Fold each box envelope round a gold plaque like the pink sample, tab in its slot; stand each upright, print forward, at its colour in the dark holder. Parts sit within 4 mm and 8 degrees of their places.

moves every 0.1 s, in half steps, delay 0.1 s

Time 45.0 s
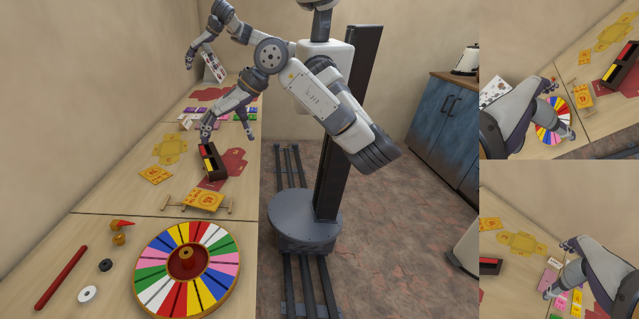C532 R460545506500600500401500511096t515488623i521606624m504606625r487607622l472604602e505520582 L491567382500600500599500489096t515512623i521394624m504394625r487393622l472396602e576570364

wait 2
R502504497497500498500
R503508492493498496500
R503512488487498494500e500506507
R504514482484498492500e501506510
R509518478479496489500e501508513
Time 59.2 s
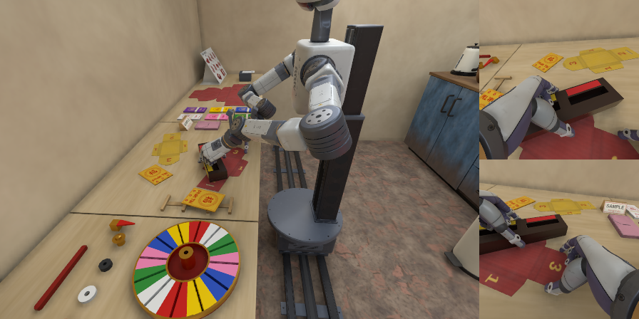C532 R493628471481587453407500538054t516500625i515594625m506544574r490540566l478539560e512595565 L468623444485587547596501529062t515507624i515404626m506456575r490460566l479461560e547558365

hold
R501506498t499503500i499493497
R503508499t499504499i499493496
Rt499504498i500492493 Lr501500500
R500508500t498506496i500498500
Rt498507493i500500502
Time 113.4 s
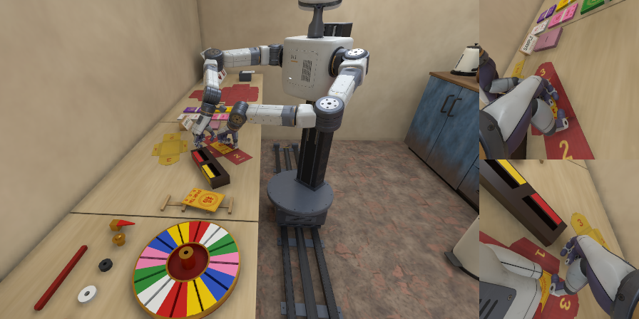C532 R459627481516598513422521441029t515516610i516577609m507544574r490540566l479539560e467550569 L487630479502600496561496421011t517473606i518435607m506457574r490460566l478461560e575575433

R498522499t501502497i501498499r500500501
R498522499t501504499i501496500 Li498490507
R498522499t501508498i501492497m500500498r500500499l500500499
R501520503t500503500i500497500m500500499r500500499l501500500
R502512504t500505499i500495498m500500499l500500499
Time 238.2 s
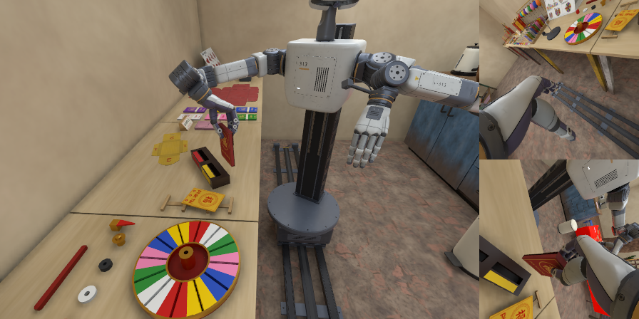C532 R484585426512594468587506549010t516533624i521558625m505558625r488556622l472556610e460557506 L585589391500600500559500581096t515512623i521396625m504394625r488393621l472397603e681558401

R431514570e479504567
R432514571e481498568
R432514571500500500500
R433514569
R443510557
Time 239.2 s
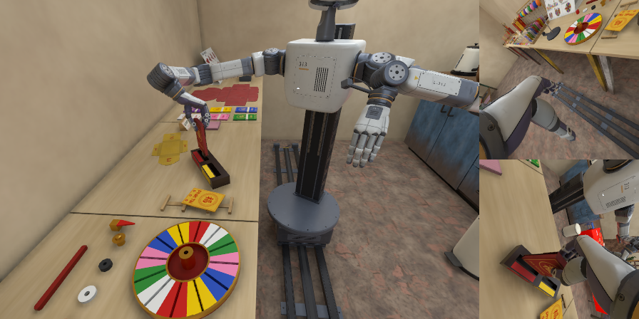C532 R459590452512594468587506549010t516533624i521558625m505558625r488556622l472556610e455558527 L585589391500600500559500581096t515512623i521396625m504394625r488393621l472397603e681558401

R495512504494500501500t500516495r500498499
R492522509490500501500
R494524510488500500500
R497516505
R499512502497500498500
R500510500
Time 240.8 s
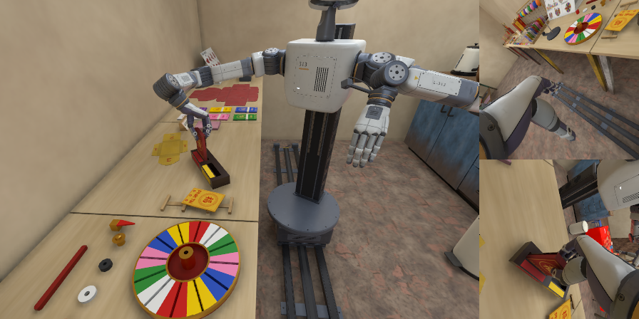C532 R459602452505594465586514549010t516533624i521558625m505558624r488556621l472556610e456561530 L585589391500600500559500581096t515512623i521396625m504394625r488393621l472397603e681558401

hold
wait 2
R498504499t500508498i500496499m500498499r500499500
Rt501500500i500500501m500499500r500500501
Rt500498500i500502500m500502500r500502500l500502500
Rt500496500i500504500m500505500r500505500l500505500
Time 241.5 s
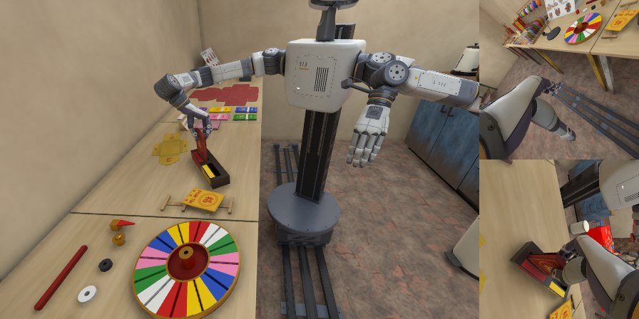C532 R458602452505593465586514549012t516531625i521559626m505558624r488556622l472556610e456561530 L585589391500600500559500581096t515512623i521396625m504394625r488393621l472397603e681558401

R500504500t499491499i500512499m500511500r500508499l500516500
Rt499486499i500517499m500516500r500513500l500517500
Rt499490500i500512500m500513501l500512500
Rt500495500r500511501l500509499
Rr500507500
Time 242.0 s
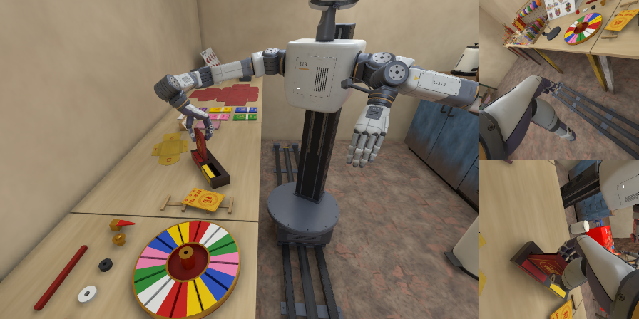C532 R458602452505594465586514549042t515518624i521575625m505574625r488570621l472573610e456561530 L585589391500600500559500581096t515512623i521396625m504394625r488393621l472397603e681558401

Rt500501500m499500500
R500498500
R500494500
R500484500
R500470500
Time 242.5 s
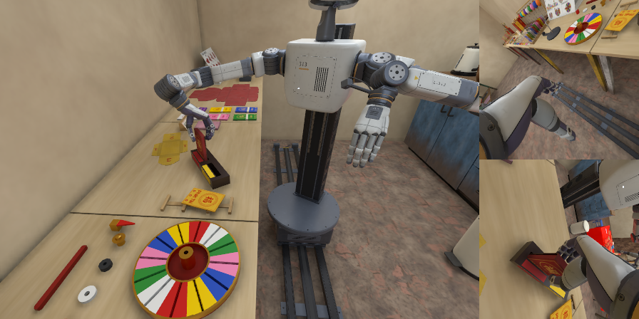C532 R458602452505594465586514549041t515519624i521575626m504575625r488576621l472578609e456561530 L585589391500600500559500581096t515512623i521396625m504394625r488393621l472397603e681558401

R500454500
R500444500
R500442500
R501450498
R501464498
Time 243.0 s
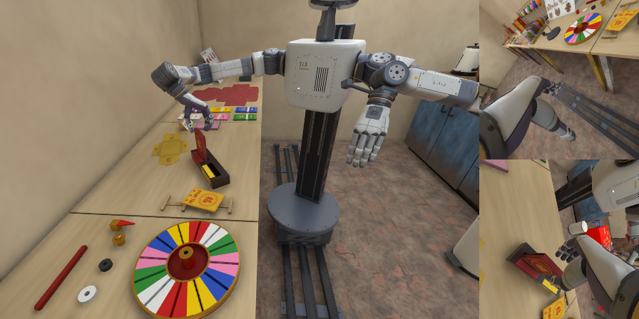C532 R458589452505594465586514549041t515519624i521575626m504575625r488576621l472578609e455557529 L585589391500600500559500581096t515512623i521396625m504394625r488393621l472397603e681558401

hold
hold
R500500500
hold
L500498500
L500490500
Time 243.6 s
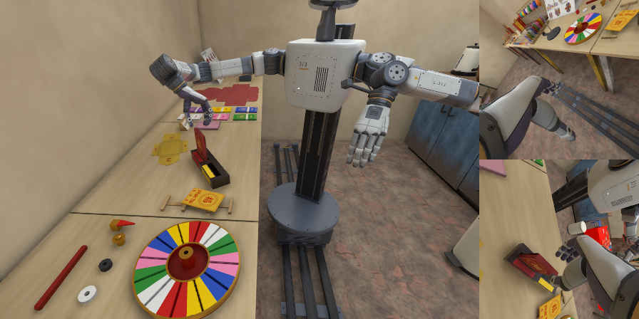C532 R459586452505594465586514549041t515519624i521575626m504575625r488576621l472578609e455556528 L585589391500600500559500581096t515512623i521396625m504394625r488393621l472397603e681558401

L500480500
L500476500
L500476500
L500484500
hold
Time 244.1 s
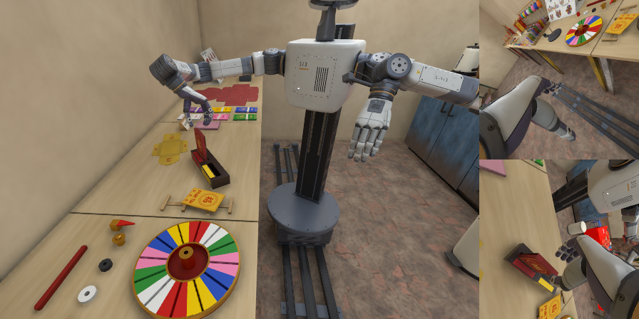C532 R459586452505594465586514549041t515519624i521575626m504575625r488576621l472578609e455556528 L585584391500600500559500581096t515512623i521396625m504394625r488393621l472397603e679557400

hold
hold
B502502500
B510506500
B522512500
B532518500
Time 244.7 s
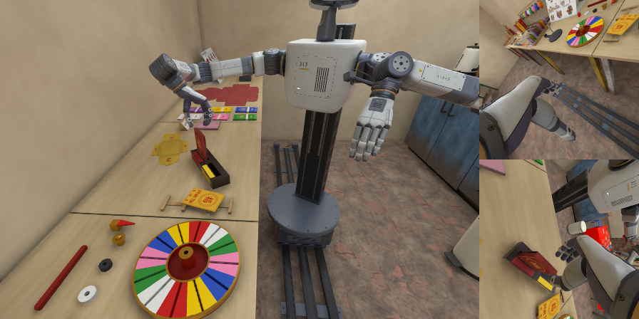C532 R458586448505593464586514549041t515519624i521575626m504575625r488576621l472578609e455556523 L584583387500600500559500581096t515512623i521396625m504394625r488393621l472397603e679557395

B541524500
B548528500
B553530499
B554531499
B553531500
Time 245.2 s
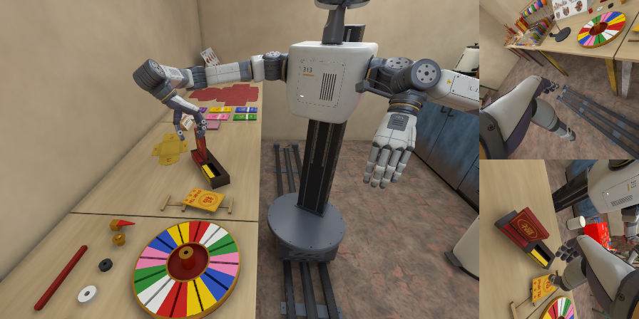C532 R455586417505594465586514549041t515519624i521575626m504575625r488576621l472578609e451556493 L581583356500600500559500581096t515512623i521396625m504394625r488393621l472397603e675557364

B550529500
B545525500
B537521500
B528517500
B518510500
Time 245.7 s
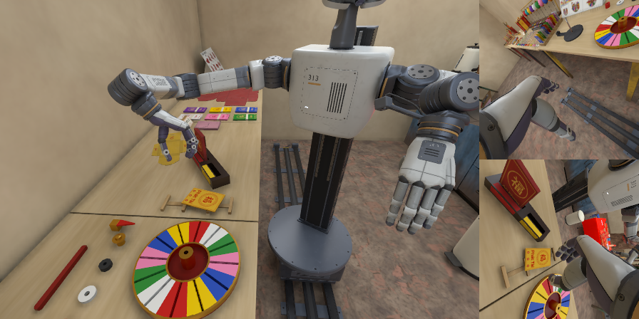C532 R452586390505594465586514549041t515519624i521575626m504575625r488576621l472578609e449556467 L578584329500600501559499581096t515512623i521396625m504394625r488393621l472397603e673557338

hold
hold
hold
hold
hold
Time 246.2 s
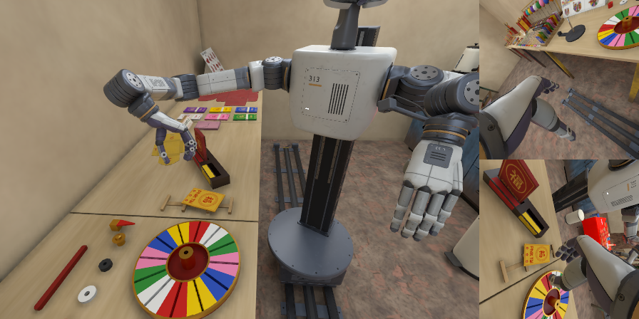C532 R452586389505593465586514549041t515519624i521575626m504575625r488576621l472578609e448556465 L578583328500600500559500581096t515512623i521396625m504394625r488393621l472397603e672557336

hold
hold
hold
hold
hold
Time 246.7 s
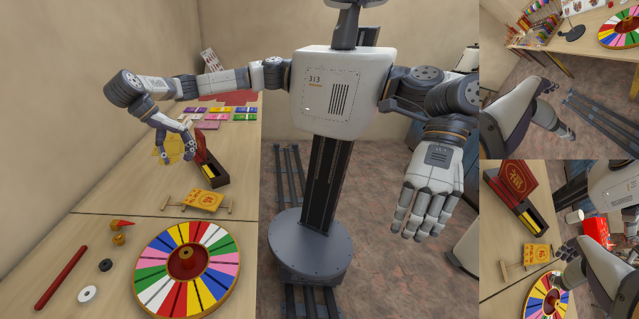C532 R452586389505594465586514549041t515519624i521575626m504575625r488576621l472578609e448556465 L578583328500600500559500581096t515512623i521396625m504394625r488393621l472397603e672557336

hold
Rt500497501i499504501m500496498r500499500
Rt499487502i497514502m501483488r500488495l502494500
Rt500477501i495524500m502470468r501468475l505474491
Rt500474498i495525497m502474458r502466456l507464473
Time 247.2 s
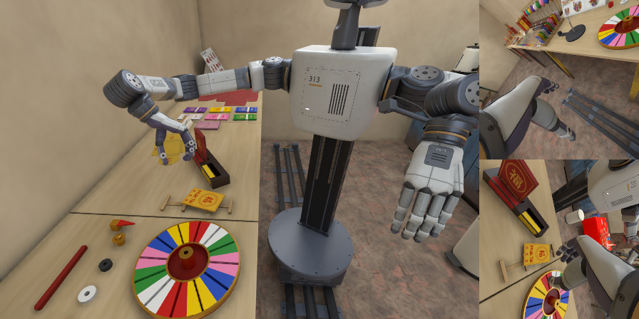C532 R452586388505594465586514549051t515507626i519589628m504557612r489561615l474569608e448556465 L578583328500600500559500581096t515512623i521396625m504394625r488393621l472397603e672557336

Rt500481497m502486463r501479457l505468458
Rt500490497m501497483r500494470l502486461
Rm500499494r500499489
Rm500500497r501500498l500501491
Rr501500498
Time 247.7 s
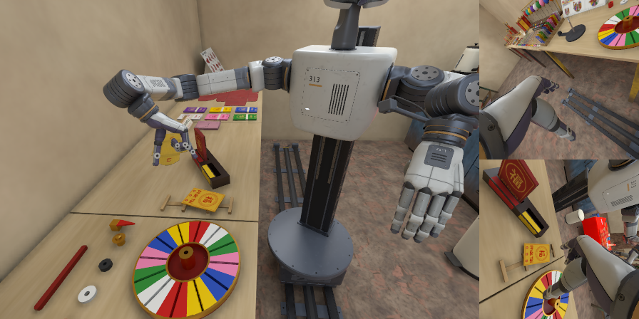C532 R452586388505594465586514549070t515488623i516603625m506543577r489539570l478539562e448556465 L578583328500600500559500581096t515512623i521396625m504394625r488393621l472397603e672557336

Rt500502501i499499500r501501496l501500498
R502502501500506500500t500509502i499497501m500500499
R504508500503516499500t501514503i500492502m500500497r500500497l500500498
R507512500504526500500t500507502i500498501m500500499r500500499l500501500
R508514498506534501500t500508502i500493502m500500498r500500498l500501498
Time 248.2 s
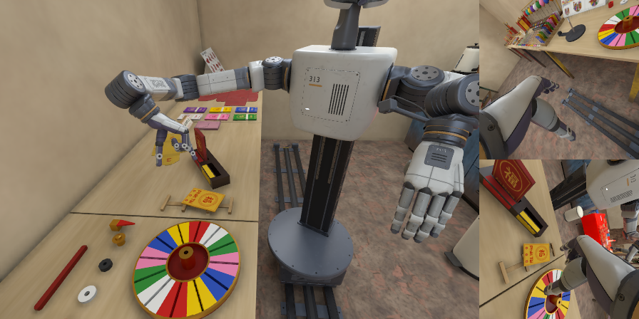C532 R452587388501594466590513541056t515499625i515597626m506543573r490540566l479539559e448557466 L578583328500600500559500581096t515512623i521396625m504394625r488393621l472397603e672557336

R509516501507538500500t500495499i500503499m500500501r500500501l500500501
R509518501507540500500r500500501
R510518499506540499500
R510518499506538499500m500500501
R510518499506538499500
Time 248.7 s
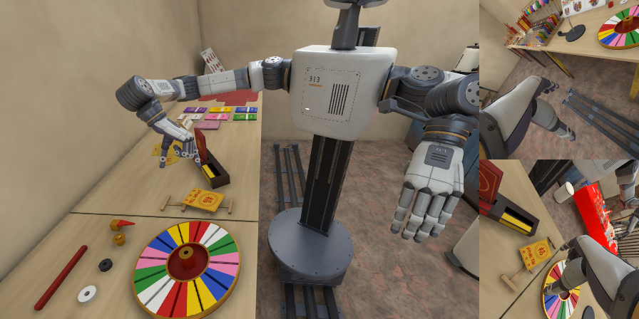C532 R454592388491596473599511509062t515494625i515600625m506543574r490540566l478539560e448559472 L578583328500600500559500581096t515512623i521396625m504394625r488393621l472397603e672557336

R509516501506538499500
R509516501507538497500e501500524
R508518498507538497500e501496522
R508518498505540496500
R508518498505540496500
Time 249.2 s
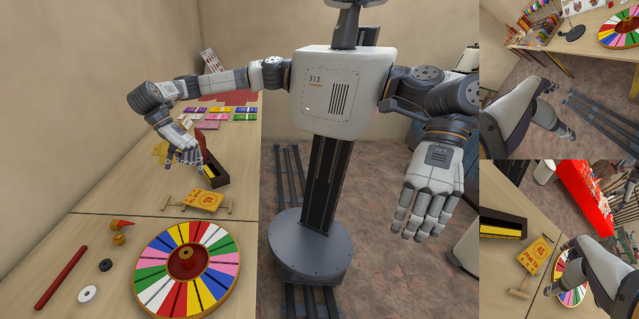C532 R456596389486597483596510476063t515494624i515600625m506543574r490540566l478539560e448559478 L578584328500600500559500581096t515512623i521396625m504394625r488393621l472397603e672557336

R507516500505538496500
R507516500505538496500
R507518500503538495500
R510518499503538495500
R508518498503540495500
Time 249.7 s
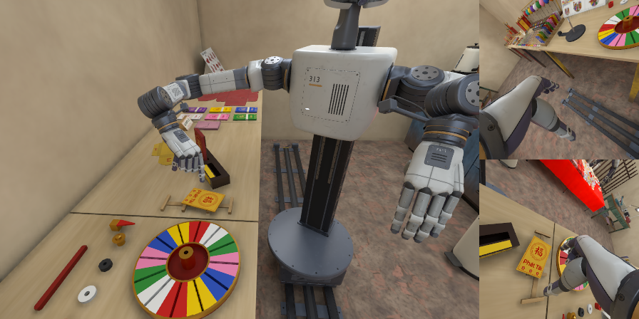C532 R458600389485598491585508448063t515494624i515600625m506543574r490540566l478539560e449559482 L578583328500600500559500581096t515512623i521396625m504394625r488393621l472397603e672557336

R507518500503540495500
R507518500503538495500
R507516500501538494500
R507518500503538492500
R507518500503538492500
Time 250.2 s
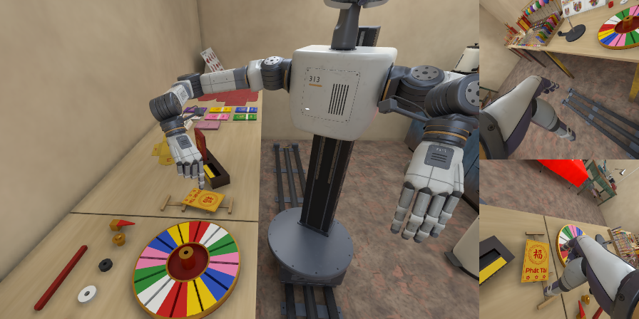C532 R460605389489599499560506420063t515494624i515600625m506543574r490540566l478539560e450560488 L578583328500600500559500581096t515512623i521396625m504394625r488393621l472397603e672557336

R507518500501540494500
R507516500500540496500e503494518
R506516501500538493500e502490515
R507516500500538493500e502494515
R506518501500540493500
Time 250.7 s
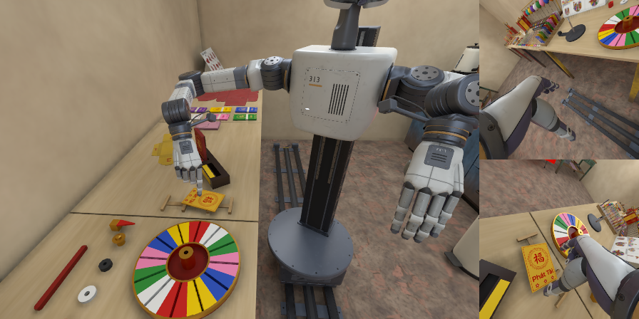C532 R462609389495600502533504406063t515494624i515600625m506543574r490540566l478539560e450559491 L578584328500600500559500581096t515512623i521396625m504394625r488393621l472397603e672557336

R507518500499540494500
R506518501499540494500
R507518500499538494500
R507518500497538493500
R506518501497538493500
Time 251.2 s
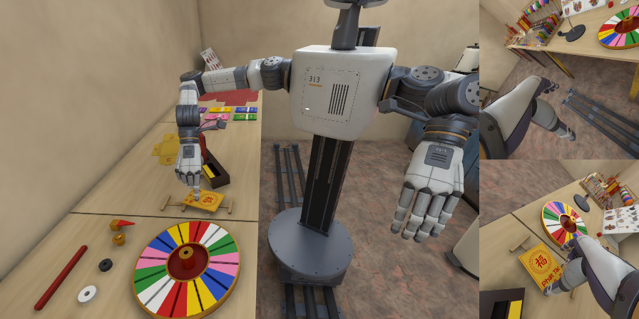C532 R464614389501600502497502400063t515494624i515600625m506543574r490540566l478539560e451560494 L578583328500600500559500581096t515512623i521396625m504394625r488393621l472397603e672557336

R508518503497540493500
R506518501497540493500
R506516501496534495500
R504512500498528496500
R503506499498518499500
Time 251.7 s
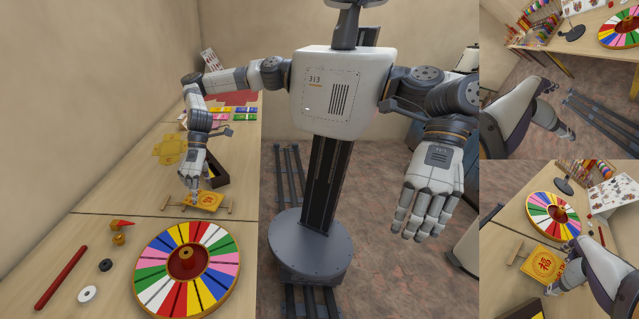C532 R466618389506600498468500405063t515494624i515600625m506543574r490540566l478539560e452562495 L578584328500600500559500581096t515512623i521396625m504394625r488393621l472397603e672557336

R503502499
hold
hold
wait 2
R498514499
R498528499
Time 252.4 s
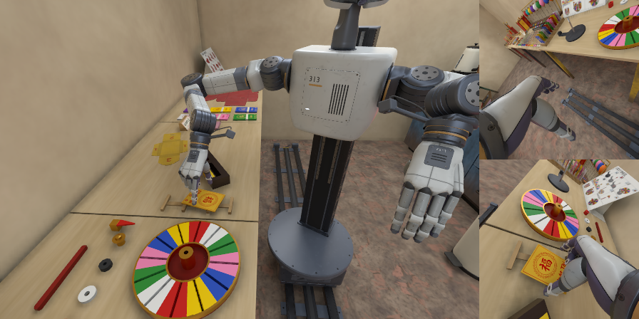C532 R466619389506600497463499407063t515494624i515600625m506543574r490540566l478539560e452563494 L578583328500600500559500581096t515512623i521396625m504394625r488393621l472397603e672557336

R501532498501500498500
R501528498
R500522500
R499514502
R500508500
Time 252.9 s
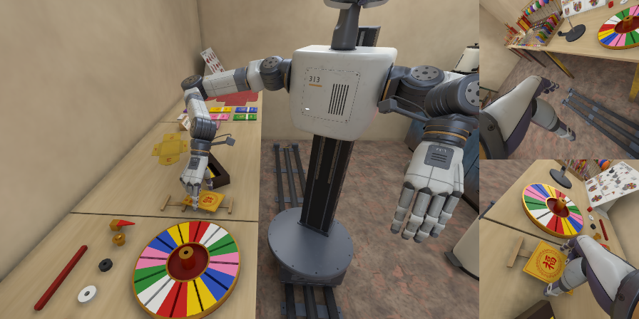C532 R466625389507600498463500407063t515494624i515600625m506543574r490540566l478539560e452566494 L578584327500600500559500581096t515512623i521396625m504394625r488393621l472397603e672557336

hold
hold
hold
Rt500506500i500494500
Rt500510499i500489498
Rt500507500i500496500
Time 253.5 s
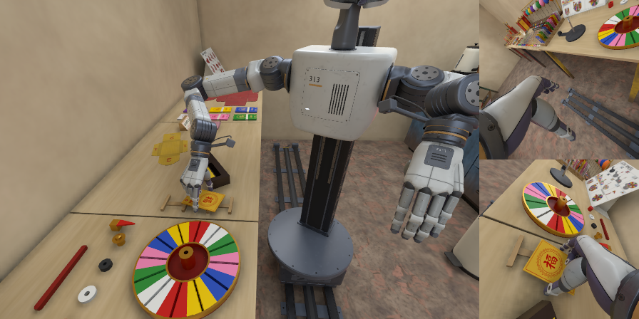C532 R466626389507600497463500407058t515497625i515596626m506543574r490540566l478539560e452566493 L578583328500600500559500581096t515512623i521396625m504394625r488393621l472397603e672557336

Rt500506501i500495501m500500498r500500498l500500499
Rt500511502i500489503m500500497r500500497l501500497
Rt500512502i501485502m500500497
Rt500513501i501485501m500500497r500500497l501501497
Rm500500497r500500497l501501497
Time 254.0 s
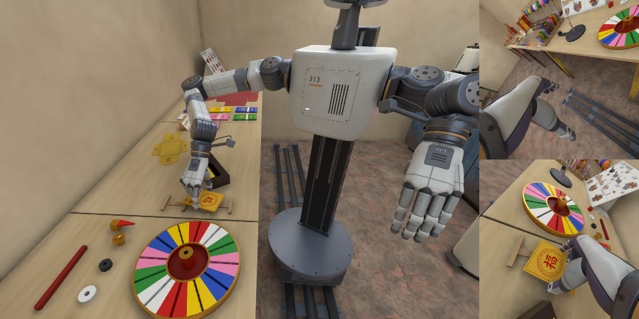C532 R466626389507600497463500407052t515501625i515593626m506543571r490540564l479539557e452566493 L578583328500600500559500581096t515512623i521396625m504394625r488393621l472397603e672557336

Rt500514500m500500497
Rm500500497r500500497l500500498
Rm500500497r500500497l500500498
hold
Rt501514501m500500497r500501498l500501498
hold
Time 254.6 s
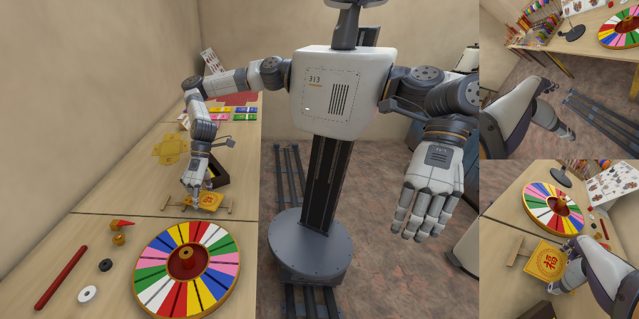C532 R466626389507600497463500407052t515501625i515592626m506543566r491540559l479540553e452566493 L578583328500600500559500581096t515512623i521396625m504394625r488393621l472397603e672557336

hold
R500498500m500501498r499501499l500501499
R500494500
R500488500
R500480500m500501499r500501499
R497460501500506500500
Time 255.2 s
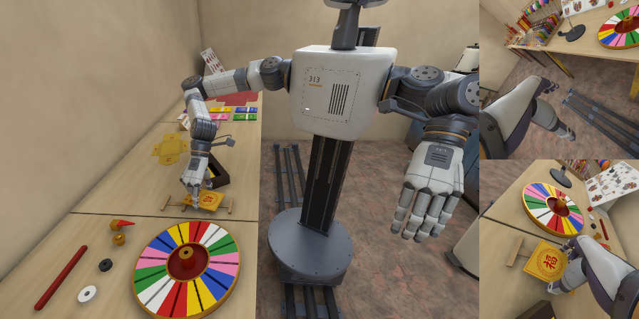C532 R466625389507600497463500407053t515501625i515592626m506545563r490541557l478542551e452566494 L577584328500600500559500581096t515512623i521396625m504394625r488393621l472397603e672557336

R490440501500512500500
R468430513500518500500
R442434530500522500500
R419448544500524500500
R410462550500524500500
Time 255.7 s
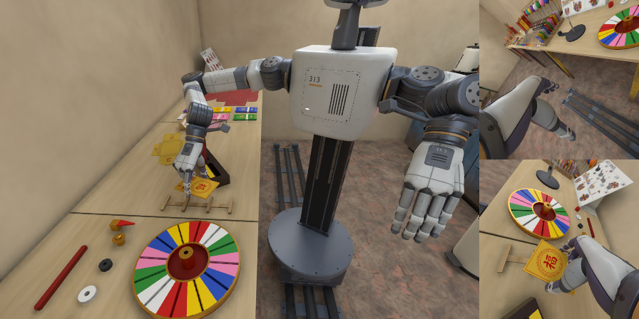C532 R460612392506600497453500412053t515501625i515592626m506545562r490542556l478542551e452560497 L578584327500600501559500581096t515512623i521396625m504394625r488393621l472397603e672557336

R408474556500524500500
R410478562500524500500
R416486570500524500500
R425490578499524502500
R435494589501524503500
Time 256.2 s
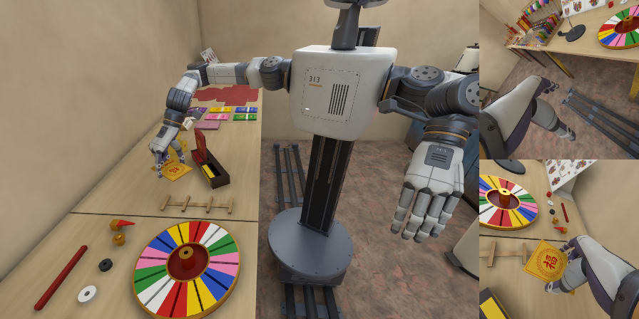C532 R438605406506600495435500424053t515501625i515592626m506545562r490542556l478542551e457552511 L578584327500600501559500581096t515512623i521396625m504394625r488393621l472397603e672557336

R447498596500524500500
R455502602500524500500
R461504603500524500500e549462561
R464506603500524500500
R466506604500524500500
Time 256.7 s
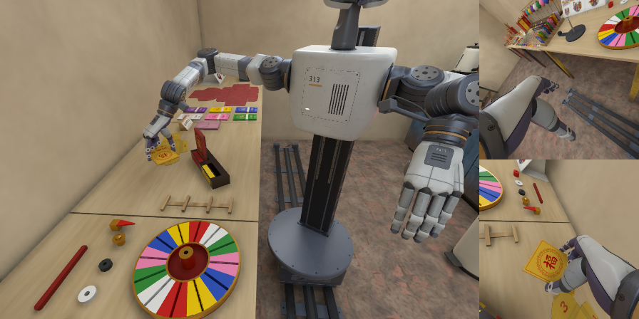C532 R423605433504600494420500441053t515501625i515592626m506545562r490542556l478542551e470540529 L578583327500600500559500581096t515512623i521396625m504394625r488393621l472397603e672557336

R468508605502524501500
R471510607502524501500
R475512607500524500500
R481516606500524500500
R487522607500524500500e549478531
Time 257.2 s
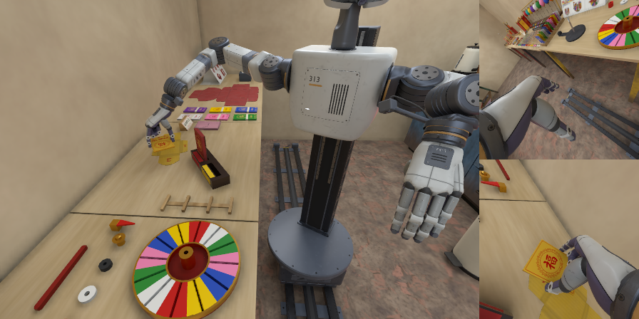C532 R416607460502600493409499459053t515501625i515592626m506545562r490542556l478542551e483531539 L578584328500600501559500581096t515512623i521396625m504394625r488393621l472397603e672557336

R491528605500524500500
R495546596500524500500
R495562580500522500500
R497566550500518500500t502514501r500501499
R499556525502514501500
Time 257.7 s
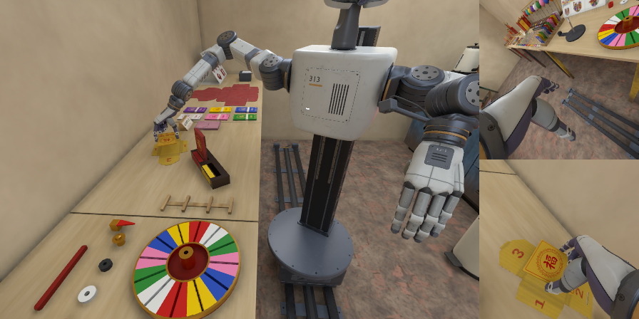C532 R414618484501600492402499478053t515501625i515592626m506545562r490542556l478542551e489530543 L578583328500600500559500581096t515512623i521396625m504394625r488393621l472397603e672557336

R500534507502508501500
hold
hold
hold
hold
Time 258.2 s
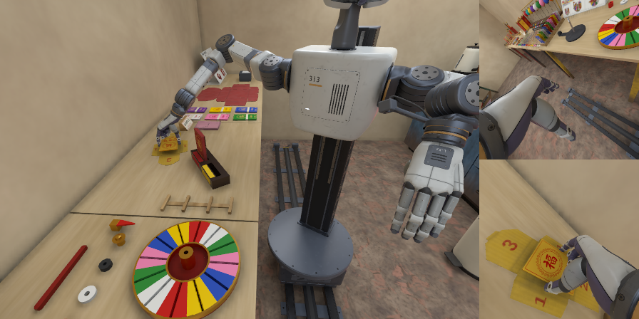C532 R414624486500600493401499483053t517501625i515592626m506545562r490543556l478542551e488533543 L578583328500600500559500581096t515512623i521396625m504394625r488393621l472397603e672557336

R501506503499498506500
R501512503500496512500
R502514501
R501512498500498504500t499514500
R500510500
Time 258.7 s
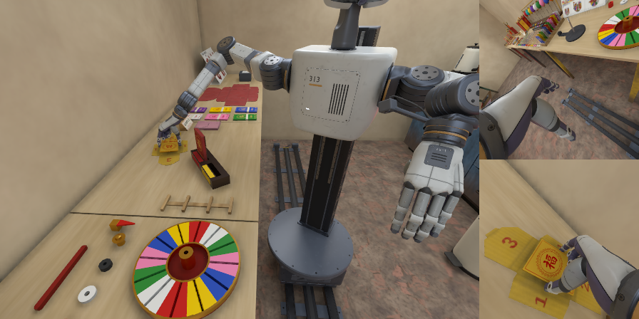C532 R414626486495600492402493481053t516500625i515592626m506545562r490543556l478542551e489536544 L578583328500600500559500581096t515512623i521396625m504394625r488393621l472397603e672557336

hold
R499508502
hold
hold
Rt500511501i500491501
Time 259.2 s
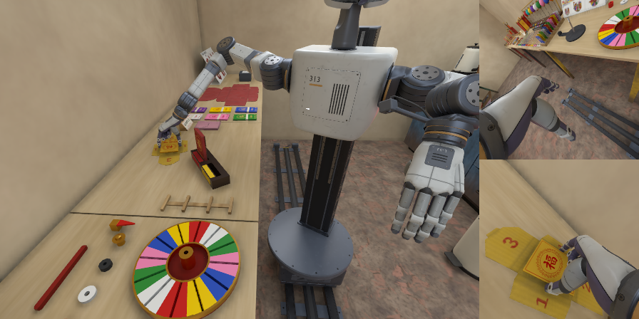C532 R414627485495600492402494481053t516500624i515592626m506545562r490543556l478542551e489536544 L578584327500600500559500581096t515512623i521396625m504394625r488393621l472397603e672557336

Rt500504500i500497500
Rt500499500i500501500
Rt500496500i500503500
R501506503t500496500i500503500
Rt500496500
hold
Rt500495499
